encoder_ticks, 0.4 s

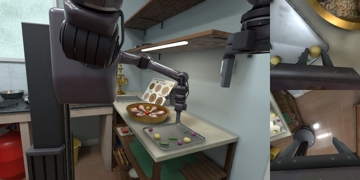R joints -13 139 28 113 -73 46 139, 421 -291 374, 0 0 -100, 0 -100 0, 110. L joints 86 36 -107 71 -71 3 91, 565 249 58, 0 0 -100, 57 82 0, 39. Torso joints 776. Base. Camera 120 -542 410, 17 97 -19, 99 -16 5
1899,3634,2365,3337,1219,2569,3630,110,3031,2454,833,2853,1241,2086,3087,39,776,0,0,2048

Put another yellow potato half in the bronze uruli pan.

1901,3635,2365,3336,1218,2571,3629,110,3056,2463,818,2869,1237,2099,3095,37,775,0,0,2048
